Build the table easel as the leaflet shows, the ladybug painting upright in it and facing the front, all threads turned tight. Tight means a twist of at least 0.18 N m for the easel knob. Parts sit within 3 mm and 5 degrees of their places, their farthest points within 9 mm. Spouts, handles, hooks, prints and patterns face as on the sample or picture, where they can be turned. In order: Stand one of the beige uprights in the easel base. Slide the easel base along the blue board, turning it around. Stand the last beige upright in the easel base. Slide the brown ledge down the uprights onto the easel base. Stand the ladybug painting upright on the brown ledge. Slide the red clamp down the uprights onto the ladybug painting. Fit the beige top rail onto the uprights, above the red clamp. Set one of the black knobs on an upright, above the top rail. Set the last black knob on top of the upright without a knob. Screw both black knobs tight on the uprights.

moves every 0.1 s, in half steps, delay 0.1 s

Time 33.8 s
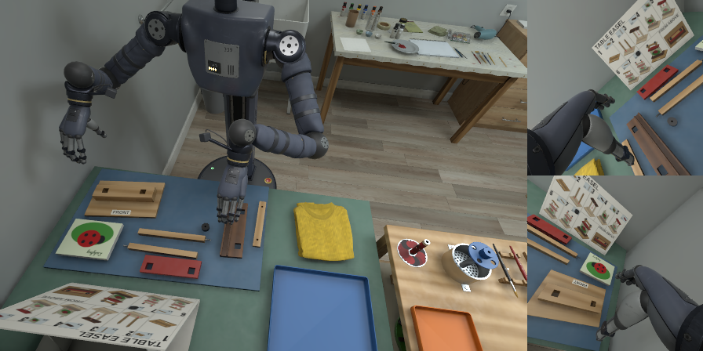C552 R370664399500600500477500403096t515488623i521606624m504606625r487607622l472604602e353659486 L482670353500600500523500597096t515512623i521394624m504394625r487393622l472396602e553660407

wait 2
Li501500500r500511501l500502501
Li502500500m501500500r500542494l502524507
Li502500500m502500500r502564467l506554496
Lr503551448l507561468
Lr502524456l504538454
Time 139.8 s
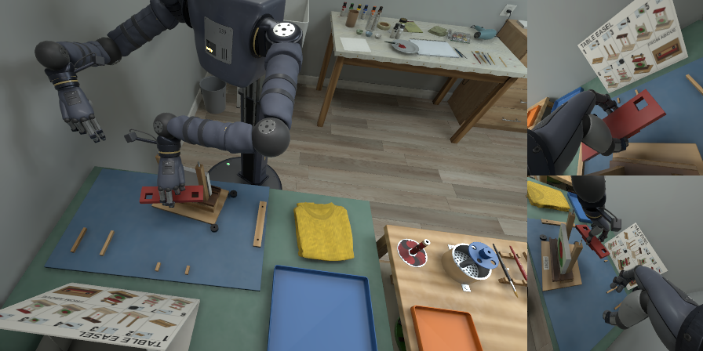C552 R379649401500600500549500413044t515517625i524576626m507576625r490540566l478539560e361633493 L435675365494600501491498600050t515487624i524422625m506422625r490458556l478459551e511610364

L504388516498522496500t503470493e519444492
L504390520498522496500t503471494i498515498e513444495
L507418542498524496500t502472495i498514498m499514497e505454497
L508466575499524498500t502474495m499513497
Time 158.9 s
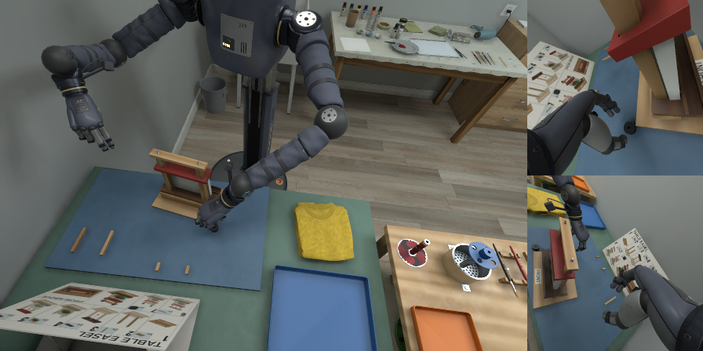C552 R390645390500600500549500413044t515517625i524576626m507576625r490540566l478539560e371629482 L467710358500600501596500528044t515483624i524424625m506424625r490460566l478461560e553620390

hold
hold
L501522502
L503544501
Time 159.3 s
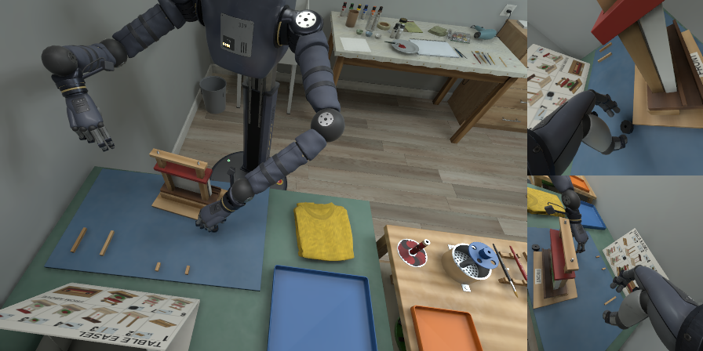C552 R390645390500600500549500413044t515517625i524576626m507576625r490540566l478539560e371629482 L467713358500600500597500524044t515483624i524424625m506424625r490460566l478461560e552623391

L503550501500502500500
L500538500
L501522502
hold
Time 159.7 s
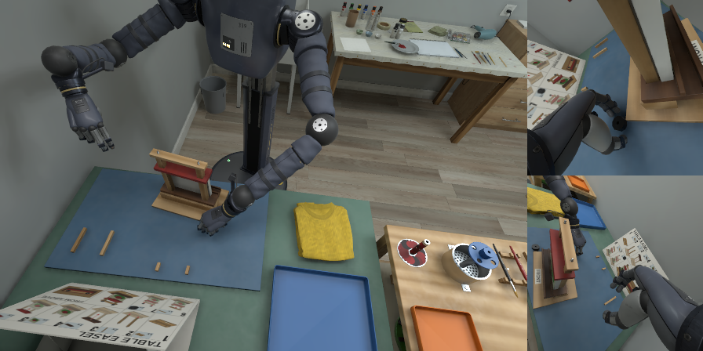C552 R390645390500600500549500413044t515517625i524576626m507576625r490540566l478539560e371629482 L468722358500600500597500523044t515483624i524424625m506424625r490460566l478461560e550630393

hold
hold
hold
L500500500t500492500i500508500m500508500
Lt500488500i500512500m500512500
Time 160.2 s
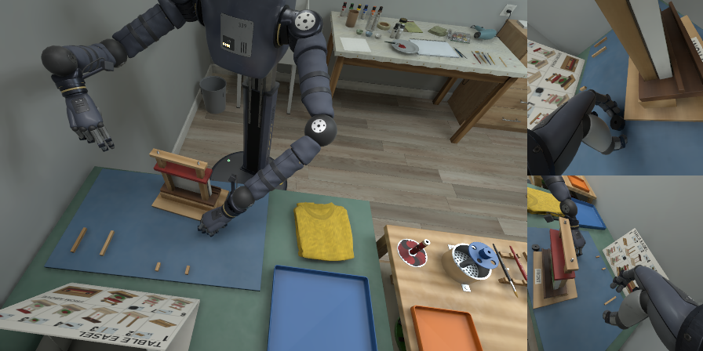C552 R390645390500600500549500413044t515517625i524576626m507576625r490540566l478539560e371629482 L468723358500600500597500524043t515482624i524424625m506424625r490460566l478461560e549630393

Lt500488500i500511500m500511500
Lt500496499i499502499m500502499
Lt502484495i499507498m500507497r500499498l501499498
Lt503471489i498513496m499513494r500500497
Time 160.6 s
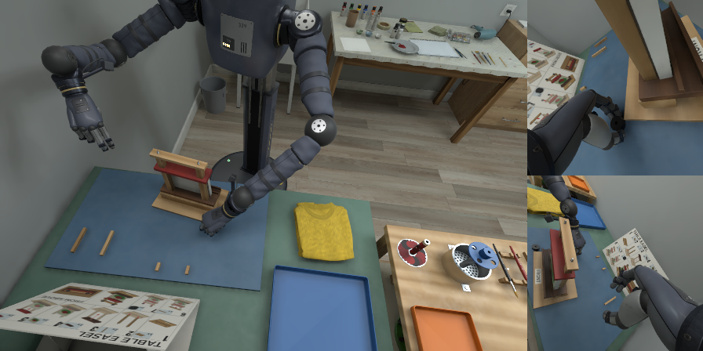C552 R390645390500600500549500413044t515517625i524576626m507576625r490540566l478539560e371629482 L468723358500600500597500524023t515472624i524434625m506433625r490460566l478461559e549630393

Lt504465485i498518494m499518492l501499497
Lr500500497
L500488500t504466485i497519493m500519492r500500497l501500498
L500466500t503468486i497518494l500500498
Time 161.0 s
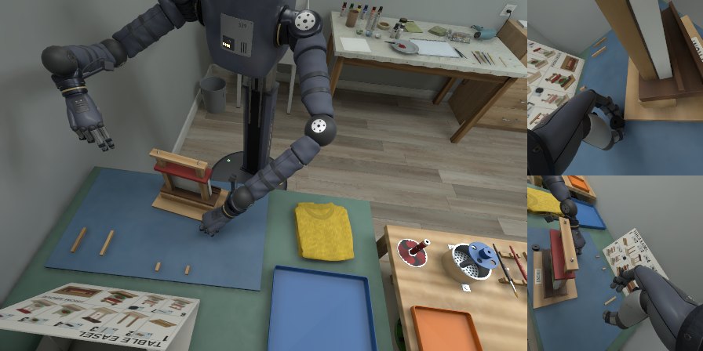C552 R390645390500600500549500413044t515517625i524576626m507576625r490540566l478539560e371629482 L468723358500600500597500524020t515469623i524435625m506434625r490460562l479460557e549630393

L499450498t503470488i497516495m499517493r500500497l500500498e511458483
L500448500t503473489i497513496m499515494l500500498
L500460500t503476491i498511496m499513495r500499497l500499498
L501480502t502479493i498510497m500511496l500499498
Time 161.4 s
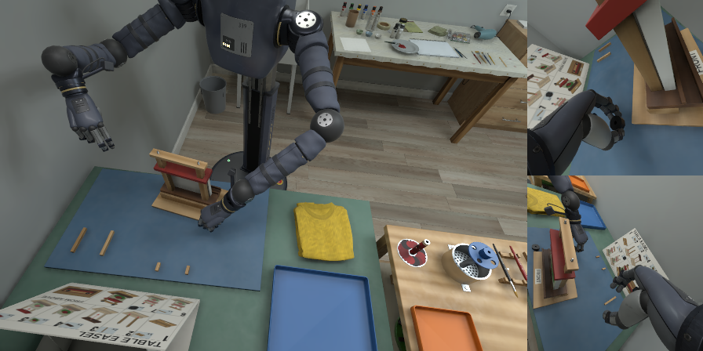C552 R390645390500600500549500413044t515517625i524576626m507576625r490540566l478539560e371629482 L467713358500600500597500524020t515470624i524436625m506435625r490460559l479460554e552623391

Lt502481494r500499498l500499498
Lt502482494i498509497m499511496r500499498l500499498
Lt502483495m499510497
R507494517 L503484505500498500500i499508498r500499499
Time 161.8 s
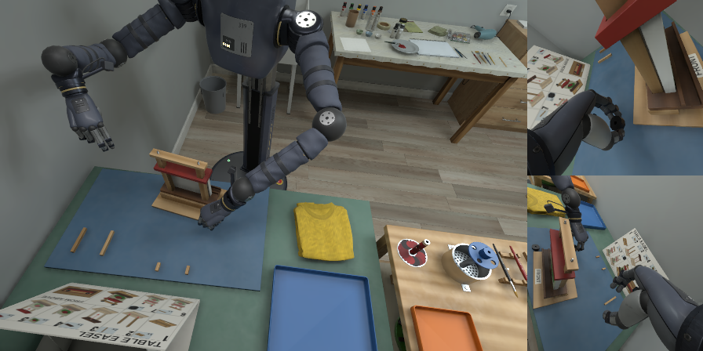C552 R390645390500600500549500413044t515517625i524576626m507576625r490540566l478539560e371629482 L468711358500600500597500524021t515471624i524436625m506434625r490459557l478459551e553621390

R517486548500502500500 L505456513500496500500t502481494i499509497m500510496r500498499
R534486572500504500500 L509428520500494500500
R559498580500504500500 L511412526499492498500
R576516570500504500500 L512406527500492500500
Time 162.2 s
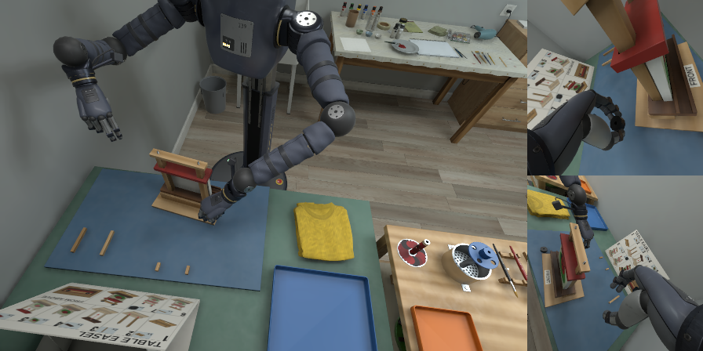C552 R395643401500600500548500412044t515517625i524576626m507576625r490540566l478539560e369630489 L469701361500600500596500527021t515471624i524436625m506435625r490457556l478458551e557615389

R587532556 L513406525502494499500t502479493i498509497m500511496e543450504
R591542542502502499500 L513408525502494499500i498510497e540452506
R592550532502504499500 L511406526502494499500t502478492e536454508
R591554526500504500500 L511406526502492499500e534454509
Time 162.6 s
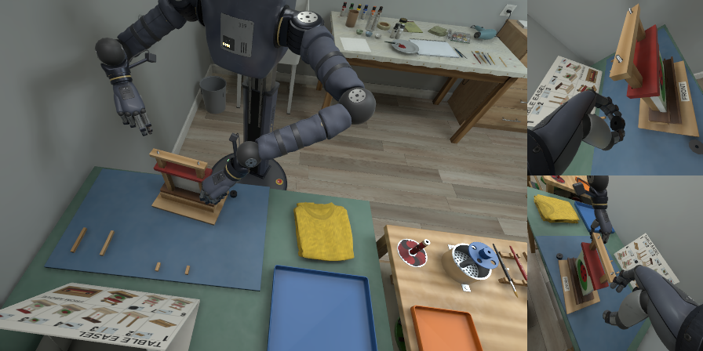C552 R414651412500600500545500411044t515517625i524576626m507576625r490540566l478539560e369636496 L472681367500600500595500532021t515471624i524436625m506435625r490457556l478458551e566605390

R593556521500504500500 L512406527500492500500
R590558515 L513408529500494500500
R589560509500502500500 L512406527502494499500t501479493
R589564505500504500500 L512418527502494499500
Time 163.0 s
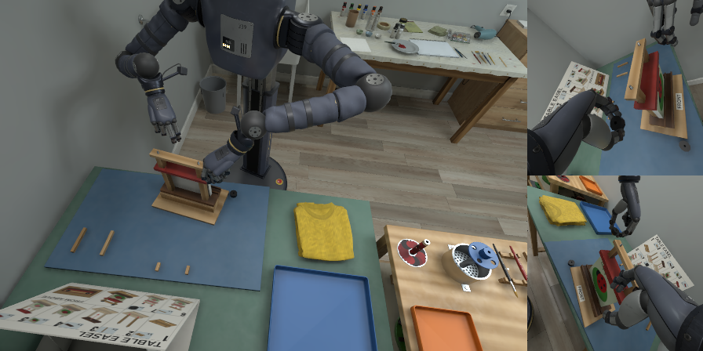C552 R433663416499600500543500410044t515517625i524576626m507576625r490540566l478539560e376646495 L474660373500600500593500537021t515471624i524436625m506435625r490457556l478458551e574596393

R588566503500504500500 L512438527500494500500
R585566497500504500500 L509462520500494500500
R585568493 L503484510t502480493i499509497
R584570487499504498500 L501496502502500499500
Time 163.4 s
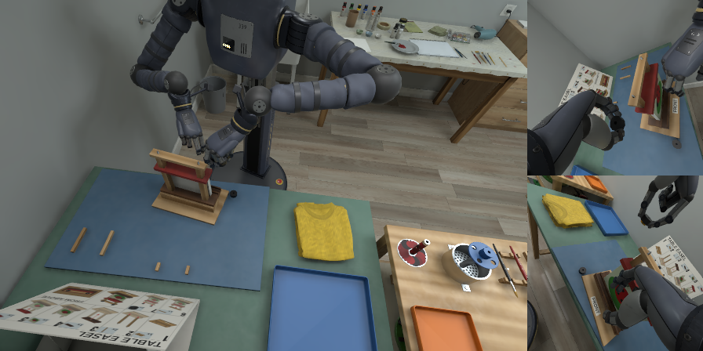C552 R452677416499600500540501409044t515517625i524576626m507576625r490540566l478539560e387656491 L477649378500600500591500541021t515471624i524436625m506435625r490457556l478458551e578591395

R582572483499504498500
R577572479500504500500 L499500498
R574574474
R568574466498504501500
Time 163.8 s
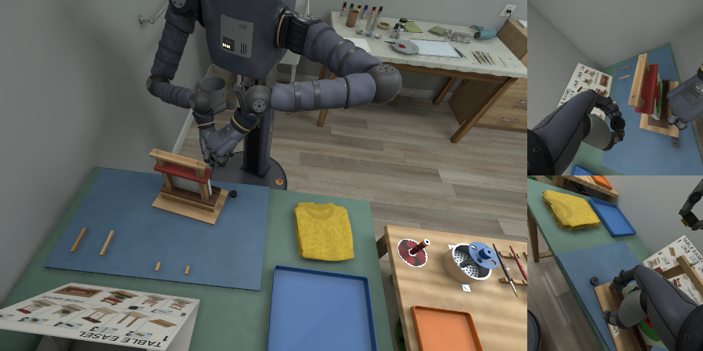C552 R470693412500600501538501407044t515517625i524576626m507576625r490540566l478539560e402664488 L477649378500600500591499541021t515471624i524436625m506435625r490457556l478458551e578591395

R560576456
R546572446499504498500
R529562439499504498500
R512542450
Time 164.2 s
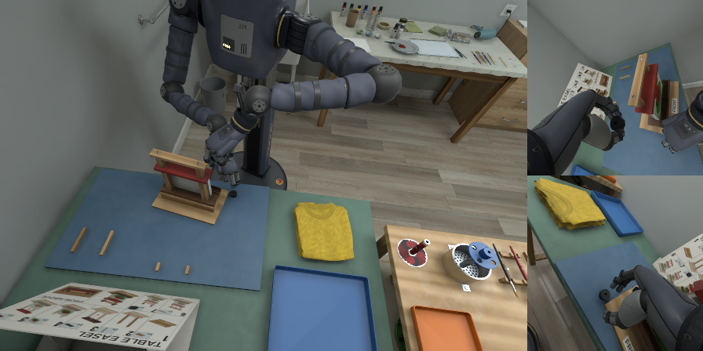C552 R482709402500600501536501407044t515517625i524576626m507576625r490540566l478539560e416668483 L477649377500600500591499541021t515471624i524436625m506435625r490457556l478458551e578591395

R502518474
hold
hold
hold
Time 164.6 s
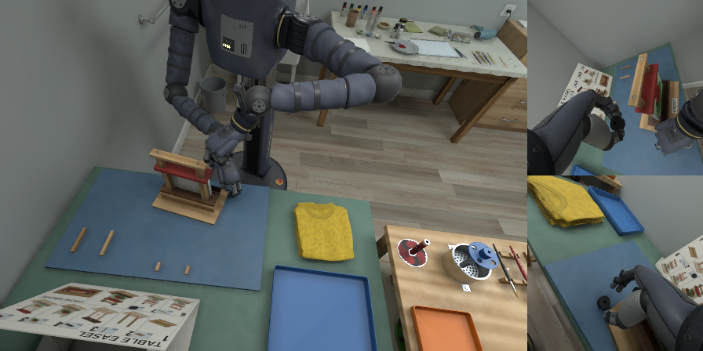C552 R483712397500600500535500406044t515517625i524576626m507576625r490540566l478539560e420667479 L477649377500600500591499541021t515471624i524436625m506435625r490457556l478458551e578591395

hold
R498524496500502500500
R498548496e509500504
R500552500e509500504
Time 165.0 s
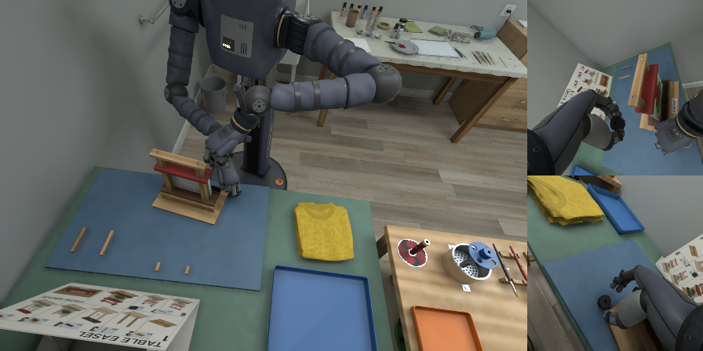C552 R482716397500600500534500406044t515517625i524576626m507576625r490540566l478539560e420667480 L477649377500600500591499541021t515471624i524436625m506435625r490457556l478458551e578591395

R500540500498500501500
R500524500
hold
hold
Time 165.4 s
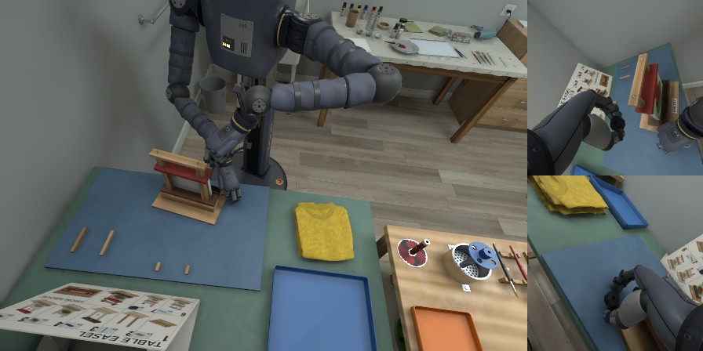C552 R482723396499600500534500406044t515517625i524576626m507576625r490540566l478539560e422668481 L477649377500600500591499541021t515471624i524436625m506435625r490457556l478458551e578591395

hold
Rt500509500i500491500m500492501
Rt500513500i500487500m500488501
Rm500489500
Rt501511498i499494499m499495498r500500499l501500499
Rt502521493i498490497m499492496r500500497l501500497
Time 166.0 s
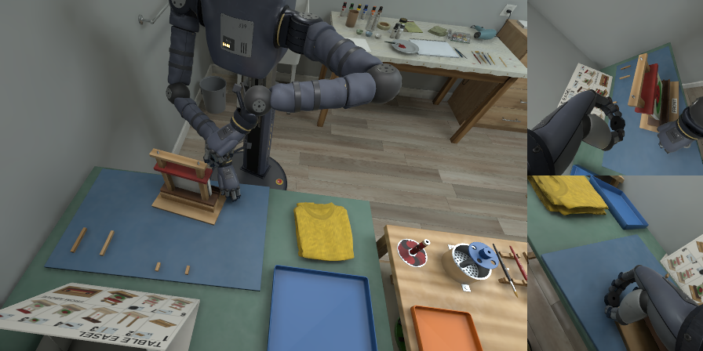C552 R482723396500600500534500406025t515527625i524566626m507566626r490540566l478539560e422668481 L477649377500600500591499541021t515471624i524436625m506435625r490457556l478458551e578591395

Rt503523492i498489496m499491496
R500488500m500490496r500500497
R500466500t502521493i498487496r500500497l500500498 Lt502480494m499512495
R500450500l500500498
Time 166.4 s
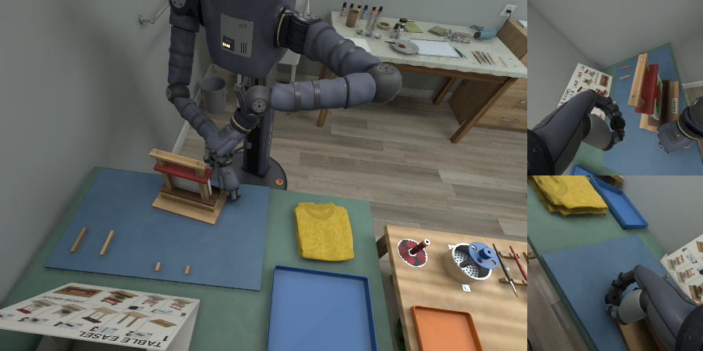C552 R482722396500600500534500406021t515530624i524566626m506566625r490540563l479540557e422668481 L477649377500600500591499541021t515471624i524436625m506435625r490457556l478458551e578591395

R498448501r500500497l501501498
R498460501i498488496r500500497l501501498
R500480500
Rt502520493r500501497l500500498
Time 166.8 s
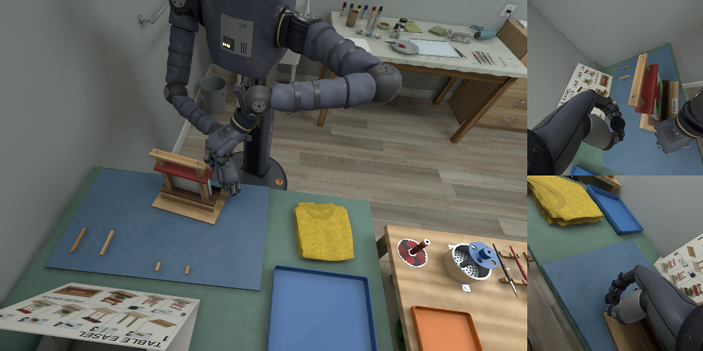C552 R482712397500600499534500406021t515530624i524566625m506566625r491540559l479540554e420667479 L477649378500600500591499541021t515471624i524436625m506435625r490457556l478458551e578591395

hold
Rr499501498l500500498
R497488515500492500500 L487500505500498500500
R491468543500478500500 L465502510500496500500
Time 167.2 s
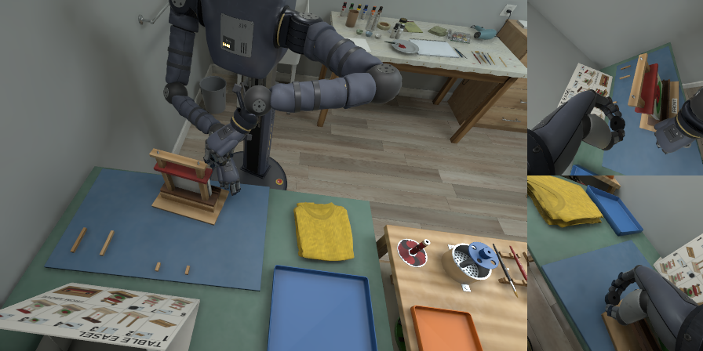C552 R482712397500600500535500406021t515530624i524565625m506566625r490541557l479541552e420667479 L477649377500600500591500541021t515471624i524436625m506435625r490457556l478458551e578591395

R477446562500468500500t502521492r500502499l500501499 L441504516500494500500
R457432564502464499500 L425504520500492500500e429494470
R442426556502462499500 L425508520500492500500e429496473
R434422547502462499500t502522492i498487496m500490496 L441516516497494499500e437506479
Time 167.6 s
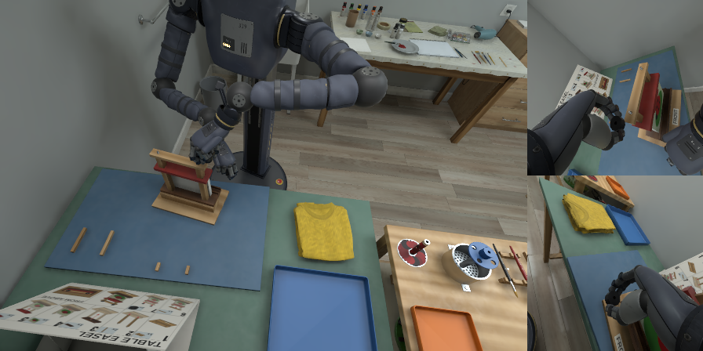C552 R476699409500600499555500417021t515530624i524565625m506566625r490542556l478541551e407664483 L464649381500600501589500545021t515471624i524436625m506435625r490457556l478458551e568590390

R431422537503462501500t502523492m500489496e407440505 L463518511498496501500e457508487
R427422528501462502500t502524492i498486496 L484510504
R424422523500464500500
R420422520502464499500t503523492i498487496
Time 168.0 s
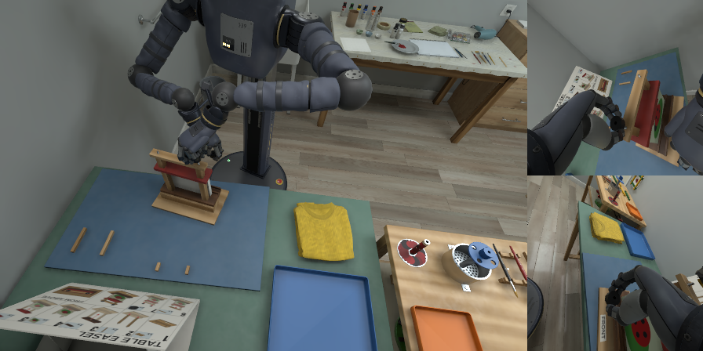C552 R461683416499600499576500435021t514530624i524565625m506566625r490543556l478542551e388653485 L457652383500600500588500547021t515471624i524436625m506435625r490457556l478458551e558591387

R417424515502462499500
R416424509502462499500t503521493i498488496m499490496
R415426503502464499500t503520494m499491497
R415426498502464499500t503519494i498489497
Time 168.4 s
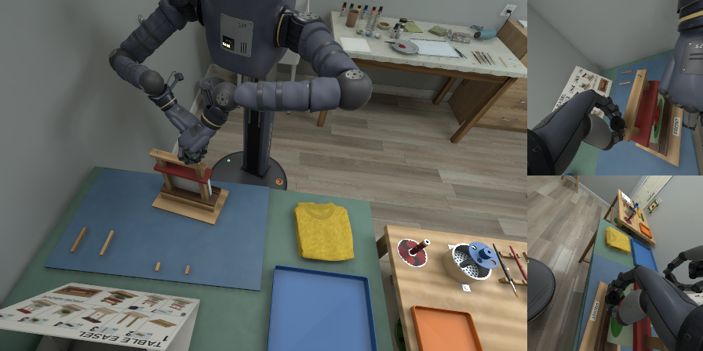C552 R441665420500600500592500461021t514530624i525565625m506566625r490543556l478542551e373637488 L457652383500600500588500547021t515471624i524436625m506435625r490457556l478458551e558591387

R414426496503462501500
R414426492501462502500t503519494m500492497
R415428485500464500500
R414432476502464499500
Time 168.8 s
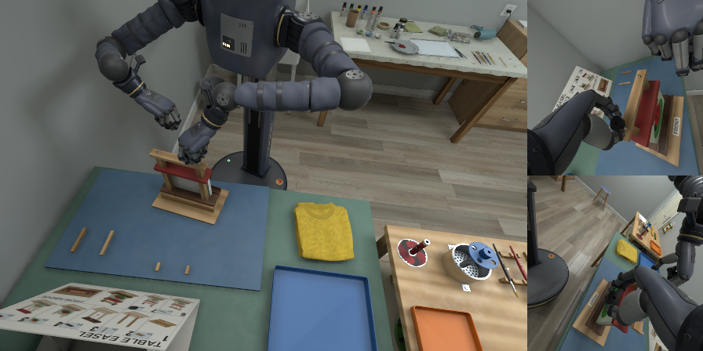C552 R425652419500600500599500484021t514530624i525565625m506566625r490543556l478542551e369629487 L457652383500600500588500547021t515471624i524436625m506435625r490457556l478458551e558591387

R425442458502464499500
R443460433501464502500
R480490420501464502500
R524524419501462502500 L502500499
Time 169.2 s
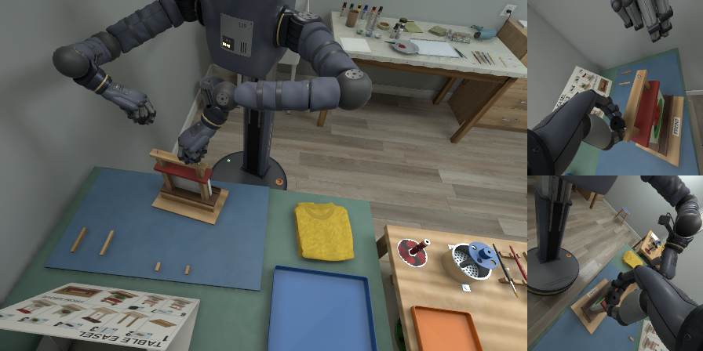C552 R411641408501600500599499510021t514530624i525565625m506566625r490543556l478542551e370620476 L457652383500600500588500547021t515471624i524436625m506435625r490457556l478458551e558591387

R555548429501462502500e565480415
R565554443499464503500e565482426
R551540464498474501500e552494449
R525520484498486501500e527500479
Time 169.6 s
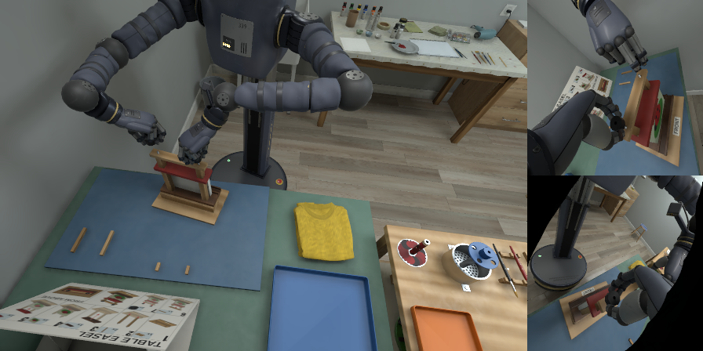C552 R422651394500600501593499537021t514530624i525565625m506566625r490543556l478542551e384616458 L457652383500600500588500547021t515471624i524436625m506435625r490457556l478458551e558591387

hold
Rt503512497i498492497m501495498
hold
R502504499 L501502502
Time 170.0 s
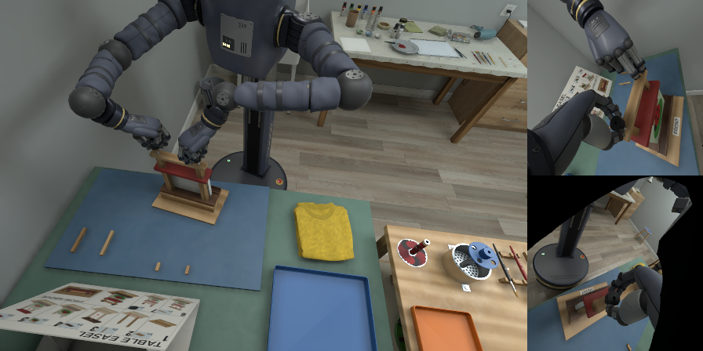C552 R423652393500600500592500540022t515529624i524565625m506566625r490543556l478542551e387616455 L457652383500600500588500547021t515471624i524436625m506435625r490457556l478458551e558591387

R502512499t502515496i498491498 L504506503
R502514499t501517495i498490497 L504508503
Rt501518494m500494498
R500500500497500499500 L499500503
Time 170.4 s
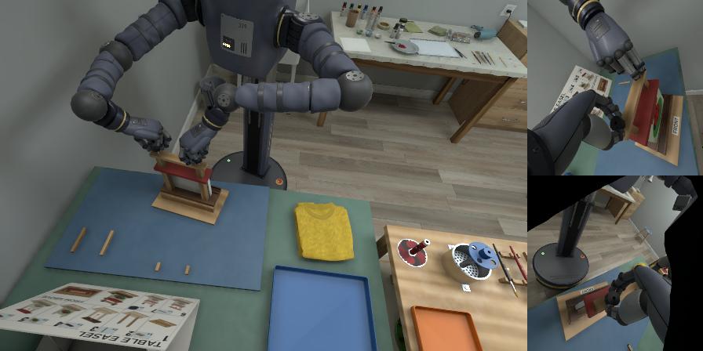C552 R423654393500600500592500540022t515529624i524565625m507566625r490543556l478542551e388617455 L457653383500600500588500547021t515471624i524436625m506435625r490457556l478458551e558592387

Rt502519495i498489497
Rt503519494i498488496m499492497
R500502500t503521493 L501500502
R502502499501500502500 L503502501502500499500
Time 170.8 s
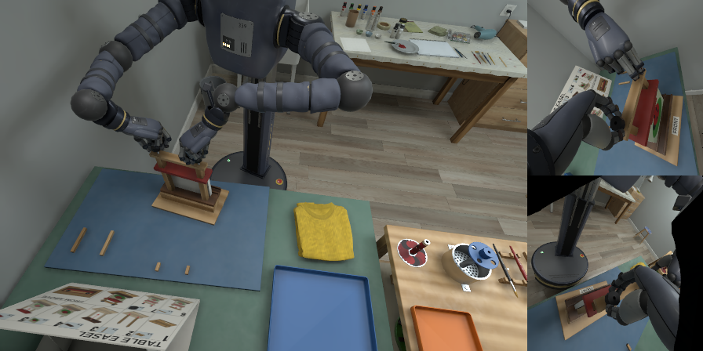C552 R423654393500600499592500540022t515529624i524565625m506566625r490543556l478542551e387617455 L457653383500600500588500547021t515471624i524436625m506435625r490457556l478458551e558592387

R502504499m500492497 L503504501
R502506499 L501506502
R500510500 L500510500
R500512500 L500512500
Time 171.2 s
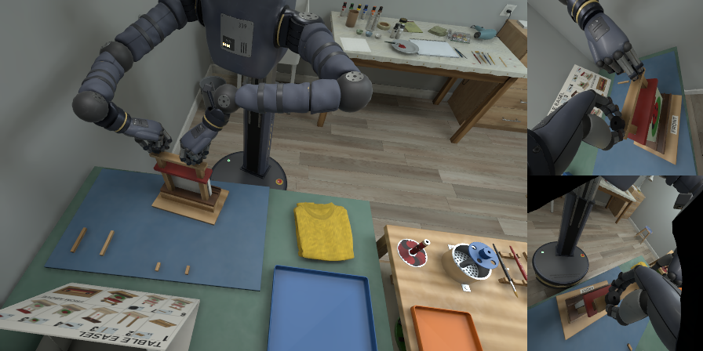C552 R424655393499600500592501540021t515530624i524565625m506566625r490543556l478542551e388617455 L458654384500600501588499547021t515471624i524436625m506435625r490457556l478458551e558592387

R500512500 L500512500
Lt502478493i498508498m500512495
Rt503522493i498487496m500491497 L502512499t502477492
Rt503524492i497486496
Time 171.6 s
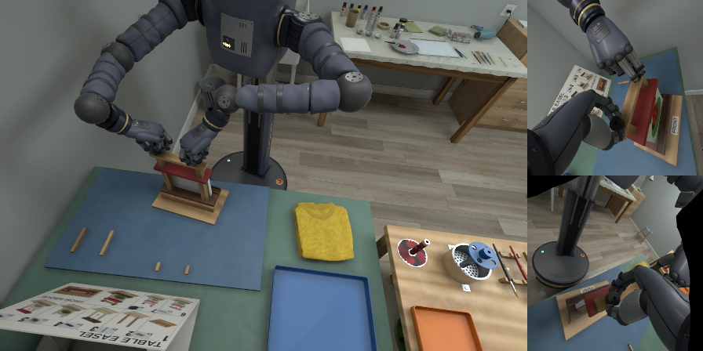C552 R424656393499600500592501540021t515529624i524565625m506566625r490543556l478542551e388618455 L457655384500600500588500547020t515471624i524436625m506436624r490457556l478458551e558593387

hold
Rt503523492 L502506499t502476492i499509498
Rt503522492 L502494499
L502490499i499510497
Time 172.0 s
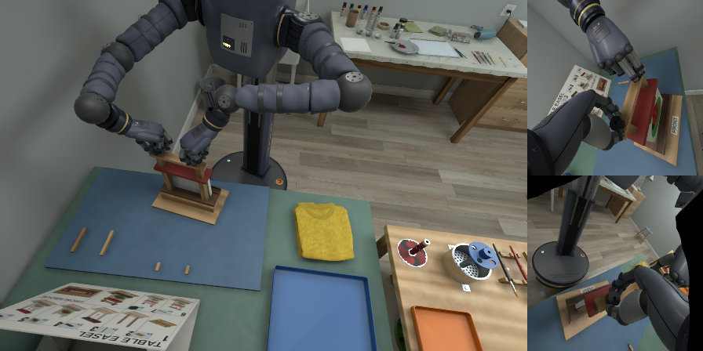C552 R424656393500600500592501540021t514529624i523565625m506566625r490543556l478542551e388618455 L458654384500600500588499547020t515471624i524436625m506435625r490457556l478458551e558593387

L500490500t502477492
Rt502521493i498487496 Lt502479493i498509497m500512495
Lt502480494i498507498m500511496
Lt502481494
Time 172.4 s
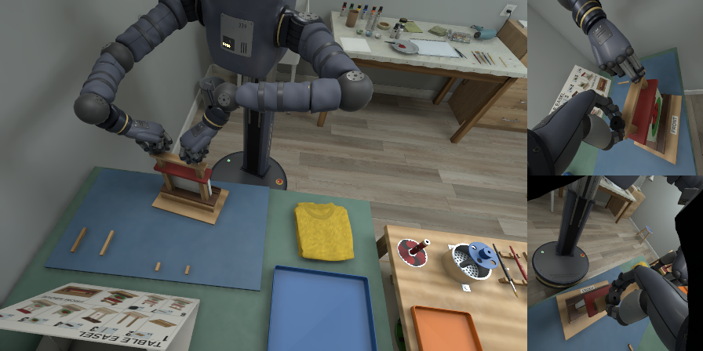C552 R424656393500600500592501540021t514529624i523565625m506566625r490543556l478542551e388618455 L458653384500600501588499547021t515471624i524436625m506435625r490457556l478458551e559592387

hold
Lm499510496
L499502498t501482495
hold
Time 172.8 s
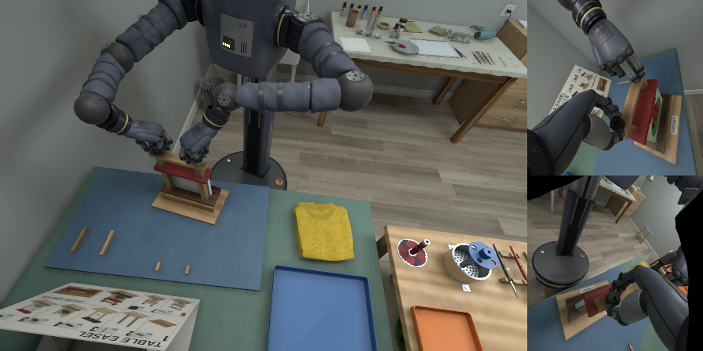C552 R424656393500600500592501540021t514529624i523565625m506566625r490543556l478542551e388618455 L458653384500600501588499547021t515471624i524436625m506435625r490457556l478458551e559592387

hold
Rm500492497
hold
L499500498
L498500496498500501500
hold
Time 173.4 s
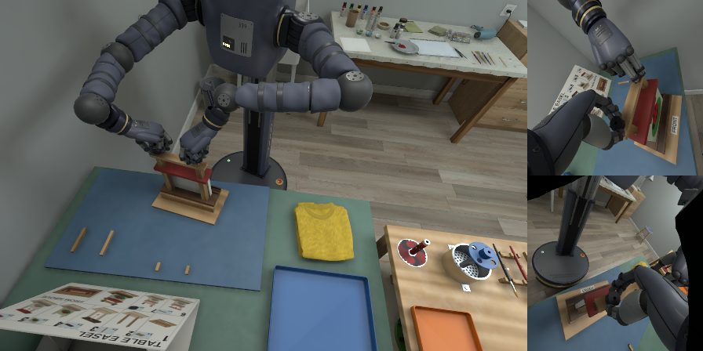C552 R424656393500600500592501540021t514529624i523565625m506566625r490543556l478542551e388618455 L457653383500600500588499547021t515471624i523436625m506435625r490457556l478458551e558592387

L497500499
hold
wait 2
L502500499
L502502499
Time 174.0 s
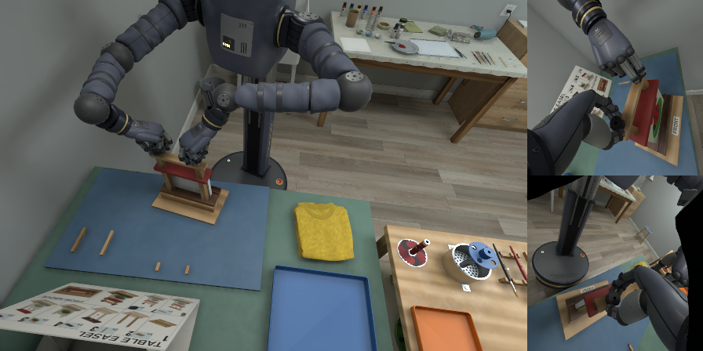C552 R424656393500600500592501540021t514529624i523565625m506566625r490543556l478542551e388618455 L457653383500600500588500547021t515471624i523436625m506435625r490457556l478458551e558592387

L502506499
L500508500
L500512500
L500512500
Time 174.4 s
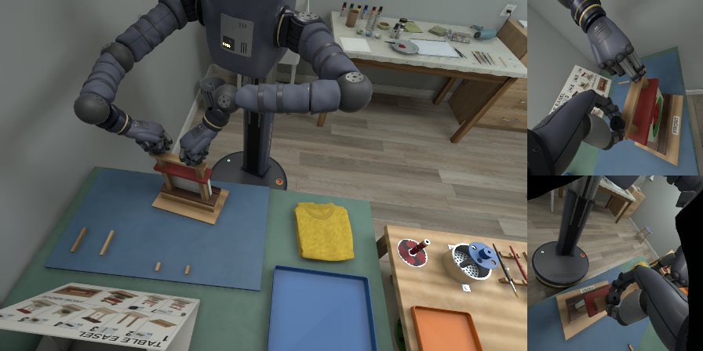C552 R424656393500600500592501540021t514529624i523565625m506566625r490543556l478542551e388618455 L457654383500600500588500547021t515471624i523436625m506435625r490457556l478458551e559593387

L500508500
L500504500
hold
hold
hold
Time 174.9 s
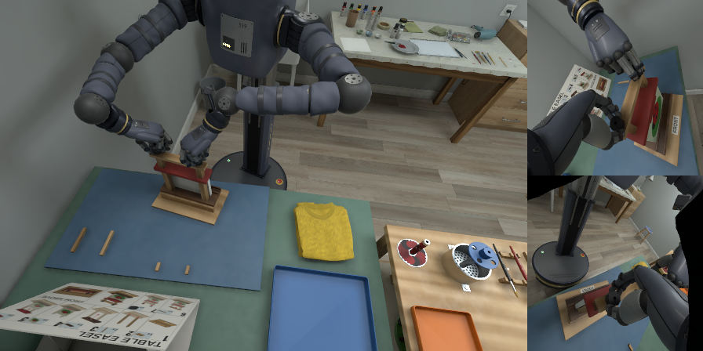C552 R424656393500600500592501540021t514529624i523565625m506566625r490543556l478542551e388618455 L457656383500600500588500547021t515471624i523436625m506435625r490457556l478458551e558594387

R498504501500506500500 L500502500500504500500
R498504501500536500500 L500502500500528500500
R498502501500566500500 L500502500502554499500
R496502502500582500500 L500502500500568500500
